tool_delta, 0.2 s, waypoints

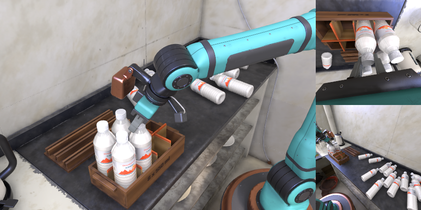R -56 454 588, -44 88 19, -41 0 -91, 30. Camera 676, 0 55 83, 100 -1 0

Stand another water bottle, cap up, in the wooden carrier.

R500500498500500500490
